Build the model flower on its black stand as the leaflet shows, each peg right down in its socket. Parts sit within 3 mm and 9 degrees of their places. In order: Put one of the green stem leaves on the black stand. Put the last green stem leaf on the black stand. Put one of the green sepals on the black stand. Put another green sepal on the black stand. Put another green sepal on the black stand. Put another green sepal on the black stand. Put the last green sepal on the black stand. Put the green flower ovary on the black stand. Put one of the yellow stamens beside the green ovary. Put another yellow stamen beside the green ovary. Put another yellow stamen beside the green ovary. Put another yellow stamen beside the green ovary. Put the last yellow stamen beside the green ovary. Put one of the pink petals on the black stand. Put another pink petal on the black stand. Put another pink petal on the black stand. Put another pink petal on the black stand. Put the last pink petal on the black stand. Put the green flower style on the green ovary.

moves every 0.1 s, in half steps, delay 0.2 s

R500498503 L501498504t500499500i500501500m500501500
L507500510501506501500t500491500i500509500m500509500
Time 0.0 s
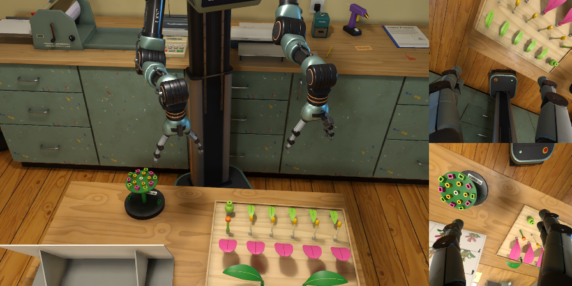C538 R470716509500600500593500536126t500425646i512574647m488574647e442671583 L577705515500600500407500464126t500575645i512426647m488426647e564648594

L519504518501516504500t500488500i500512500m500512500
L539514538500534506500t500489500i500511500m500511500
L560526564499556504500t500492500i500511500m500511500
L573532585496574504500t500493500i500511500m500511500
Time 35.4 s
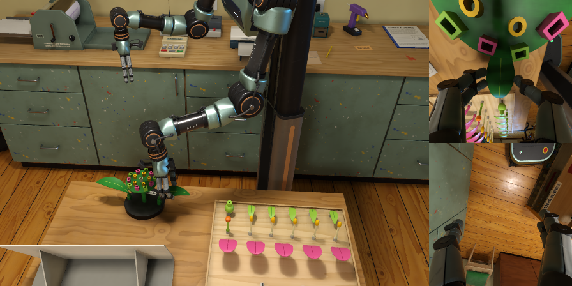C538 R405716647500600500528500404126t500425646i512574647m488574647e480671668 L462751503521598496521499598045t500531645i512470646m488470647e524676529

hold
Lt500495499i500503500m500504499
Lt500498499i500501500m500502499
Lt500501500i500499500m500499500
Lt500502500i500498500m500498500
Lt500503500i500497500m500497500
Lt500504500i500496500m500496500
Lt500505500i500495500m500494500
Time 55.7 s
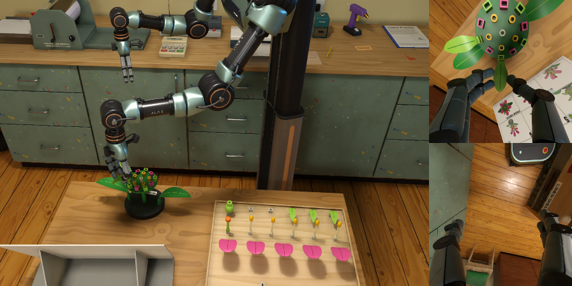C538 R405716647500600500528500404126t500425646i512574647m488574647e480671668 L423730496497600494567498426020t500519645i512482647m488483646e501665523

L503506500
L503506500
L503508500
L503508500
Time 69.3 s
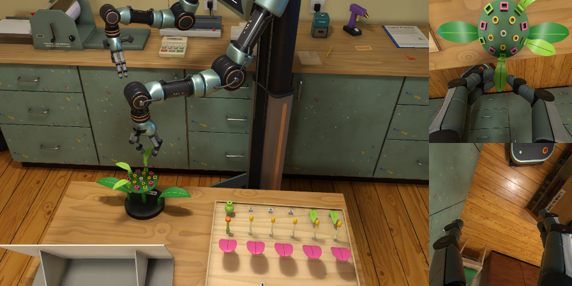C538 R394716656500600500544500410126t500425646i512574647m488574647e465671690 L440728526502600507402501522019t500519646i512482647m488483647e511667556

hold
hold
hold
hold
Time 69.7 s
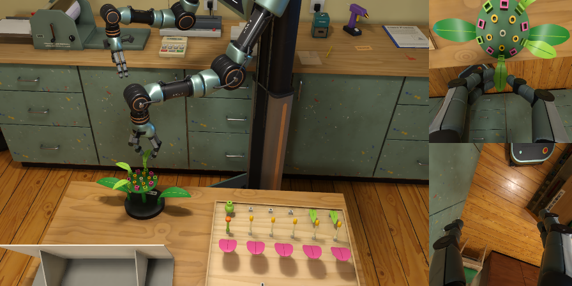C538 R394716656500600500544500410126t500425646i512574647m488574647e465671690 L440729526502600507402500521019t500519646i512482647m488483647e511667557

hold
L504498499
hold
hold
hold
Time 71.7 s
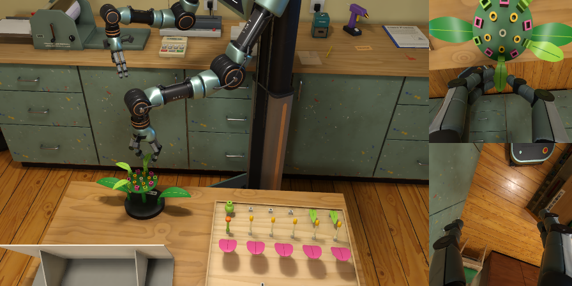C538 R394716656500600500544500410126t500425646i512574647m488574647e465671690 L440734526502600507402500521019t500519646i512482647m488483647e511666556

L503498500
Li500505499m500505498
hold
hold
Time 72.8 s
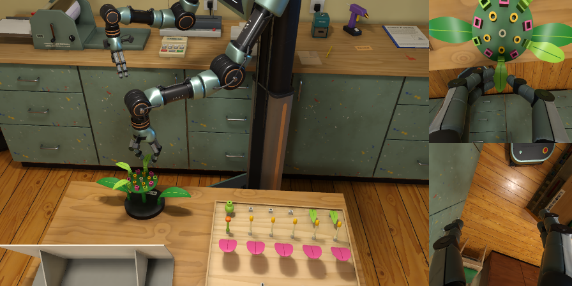C538 R394716656500600500544500410126t500425646i512574647m488574647e465671690 L440734526502600507402500521020t500520646i512482647m488483646e511666556

Lt500504500i500496500m500496500
Lt500504500i500495500m500495500
Lt500503500
Lm500497500
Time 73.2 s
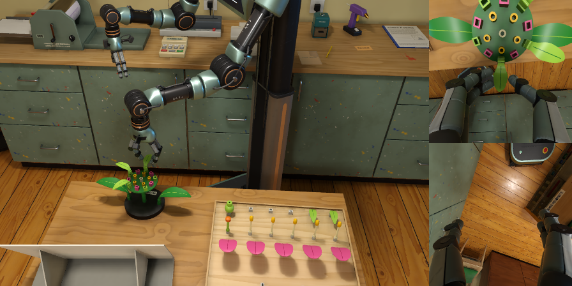C538 R394716656500600500544500410126t500425646i512574647m488574647e465671690 L440734525502600507402500521027t500523646i512478647m488479646e511666556

hold
hold
L503488500
L504476499
L517474491501510501500
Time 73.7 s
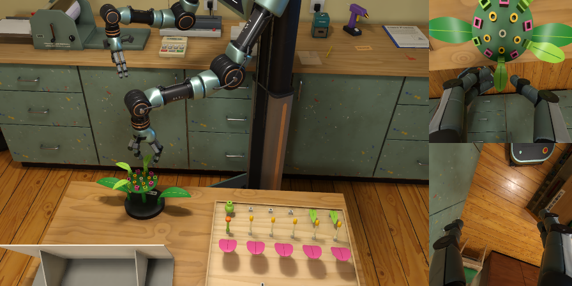C538 R394716656500600500544500410126t500425646i512574647m488574647e465671690 L440734525502600507402500521033t500525646i512475647m488476647e511667556

L542480482503524503500
L576496471504546504500
L603510463504564507500
L621522462503576508500
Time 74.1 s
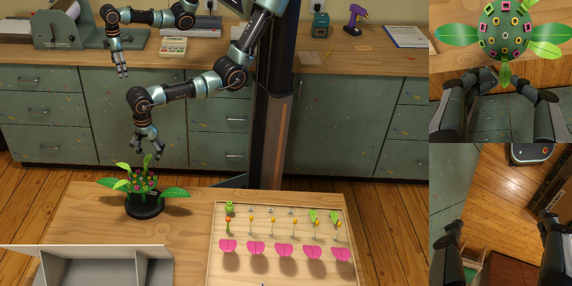C538 R394716656500600500544500410126t500425646i512574647m488574647e465671690 L444730524502600507404499529033t500525646i512475647m488476647e515668555

L630526461503582508500
L632530464503582508500
L628532466500578508500
L628536466500576508500
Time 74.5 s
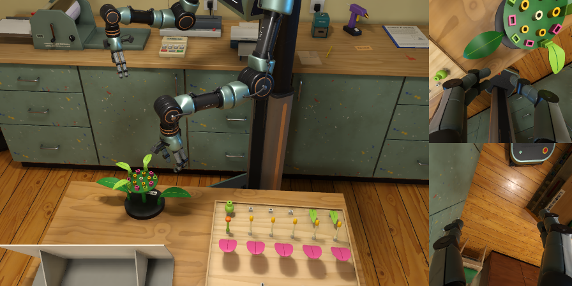C538 R394716656500600500544500410126t500425646i512574647m488574647e465671690 L468734516500600509431494572033t500525646i512475647m488476647e537674549

L625534466500572508500
L628530466499574507500
L630528467499578507500
L631524468500580506500
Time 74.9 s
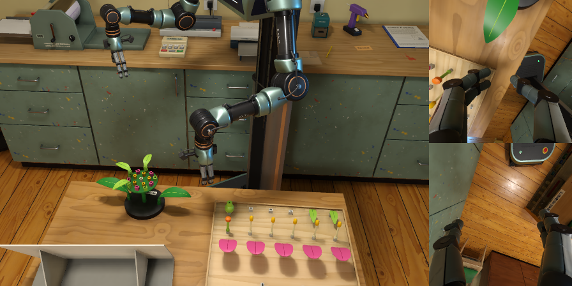C538 R394716656500600500544500410126t500425646i512574647m488574647e465671690 L494741509500600509480491598033t500525646i512475647m488476647e564670541

L630522470499580504500
L628522471499580504500
L630524473499578504500
L631522471497576506500
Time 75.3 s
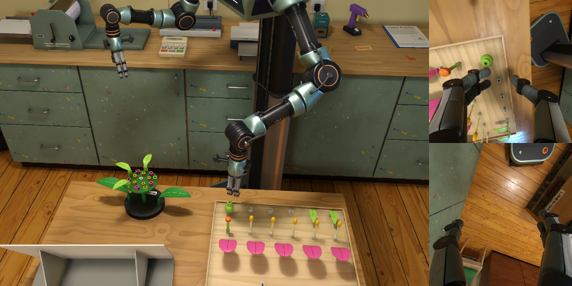C538 R394716656500600500544500410126t500425646i512574647m488574647e465671690 L525748501501600508544492590033t500525646i512475647m488476647e589653531

L631520471497576506500
L634518471497578506500
L631516474497578506500
L626514477496576504500
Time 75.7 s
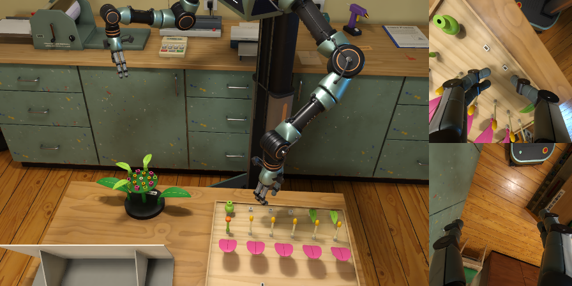C538 R394716656500600500544500410126t500425646i512574647m488574647e465671690 L549752495501600506581495558033t500525646i512475647m488476647e597642527

L620510480493570504500
L593506485493554502500
L562504491494538500500
L530502498497520500500
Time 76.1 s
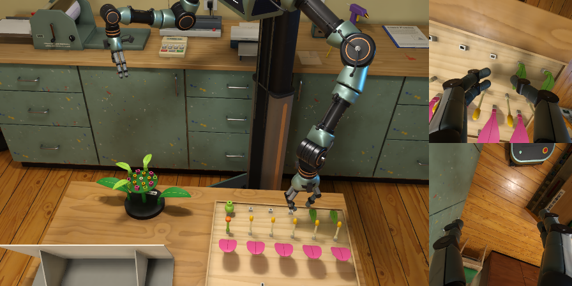C538 R394716656500600500544500410126t500425646i512574647m488574647e465671690 L575756490500600503600500509033t500525646i512475647m488476647e603632525

hold
hold
L500498503
hold
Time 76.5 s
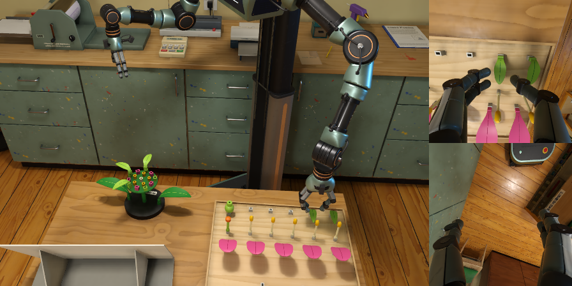C538 R394716656500600500544500410126t500425646i512574647m488574647e465671689 L584756488500600501600500492033t500525646i512475647m488476647e604631526

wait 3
L500498503
L499498504
hold
hold
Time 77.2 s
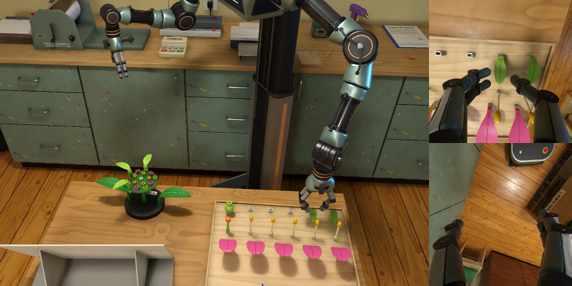C538 R394716656500600500544500410126t500425646i512574647m488574647e465671689 L584756489500600501600500492033t500525646i512475647m488476647e604631526

L501508501
L501518501
L501524501
L501522501500502500500
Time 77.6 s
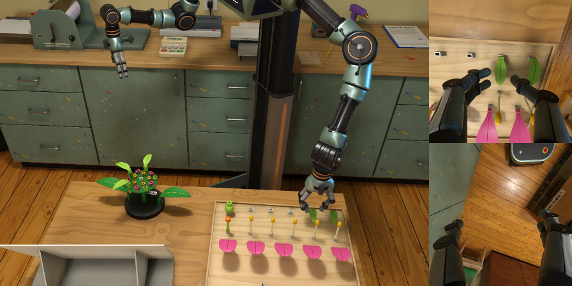C538 R394716656500600500544500410126t500425646i512574647m488574647e465671689 L583758489500600501600500492033t500525646i512475647m488476647e604632526

L500516503
L500510503
hold
hold
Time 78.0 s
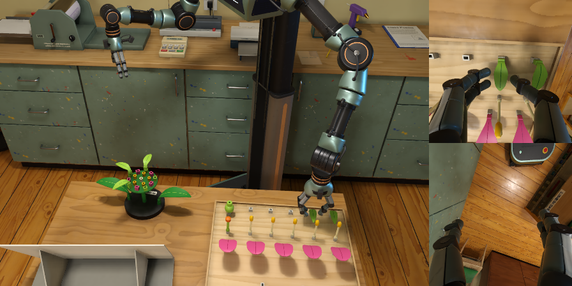C538 R394716656500600500544500410126t500425646i512574647m488574647e465671689 L583762489500600501600500491033t500525646i512475647m488476647e603638530

hold
hold
hold
L503498500
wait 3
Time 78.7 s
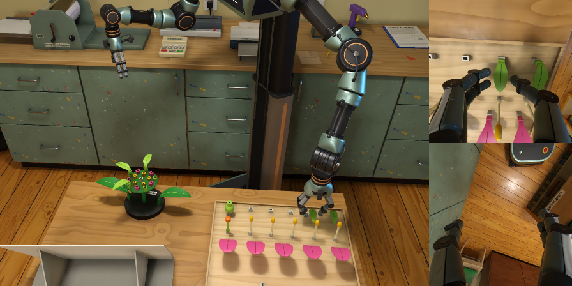C538 R394716656500600500544500410126t500425646i512574647m488574647e465671689 L583763489500600501600500491033t500525646i512475647m488476647e602639530

Lt500495500i500506500m500505500
hold
Lt500495500i500506500m500505500
Lt500495500i500506500m500505500
Lt500495500m500505500
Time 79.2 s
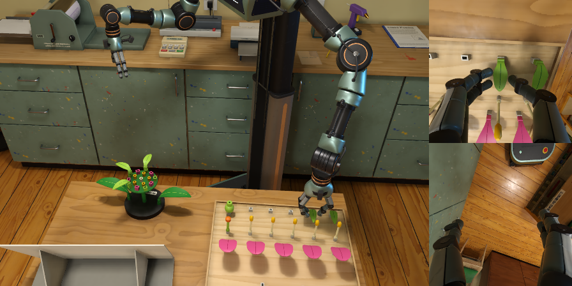C538 R394716656500600500544500410126t500425646i512574647m488574647e465671689 L584763489500600501600500491025t500521646i512480647m488479647e602639530

Lt500498499i500503499m500501500
Lt500495498i500505498m500502499
hold
Lt500493498i500507498m500504499
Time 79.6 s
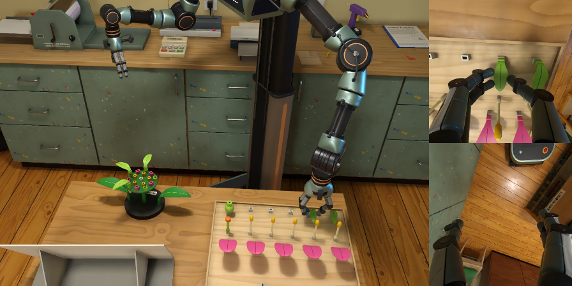C538 R394716656500600500544500410126t500425646i512574647m488574647e465671689 L583763489500600501600500491021t500520646i512482647m488482647e602639530

hold
hold
L501480501
L499464501
L486462503500498500500
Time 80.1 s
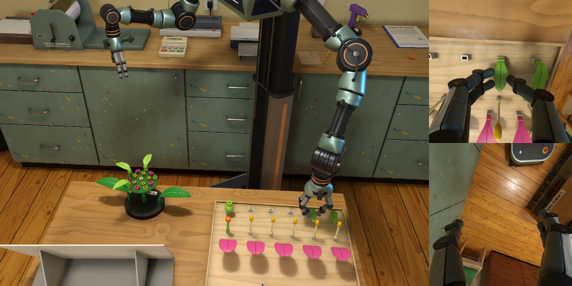C538 R394716656500600500544500410126t500425646i512574647m488574647e465671689 L584761488500600501600500491019t500519646i512482647m488483647e603638529

L466468506503496500500
L431472502507492498500
L398474499508488497500
L374472495506486494500
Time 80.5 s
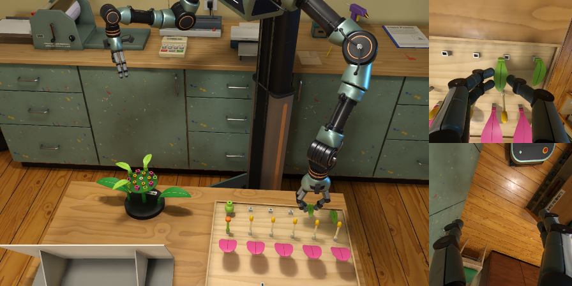C538 R394716656500600500544500410126t500425646i512574647m488574647e465671689 L579755489501600502600500493019t500519646i512482647m488483647e604631525

L368472495503486494500
L364472496500486497500
L366476500497486497500
L366476503496488499500
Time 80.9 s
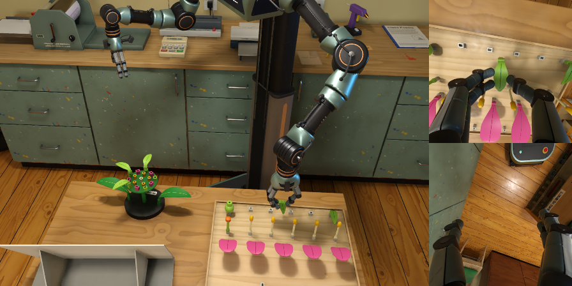C538 R394716655500600500544500410126t500425646i512574647m488574647e465671689 L552750487503600506600496503019t500519646i512482647m488483647e597637523

L367478505496488501500
L364478502494486503500
L363474501496484501500
L364470502497484500500
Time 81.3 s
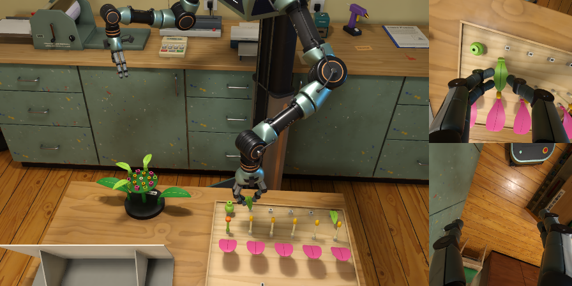C538 R394716656500600500544500410126t500425646i512574647m488574647e465671690 L524746487503600504599496512019t500519646i512482647m488483647e584653526

L367468505497486500500
L369466509497486500500
L367464510497488500500
L367464510496486499500
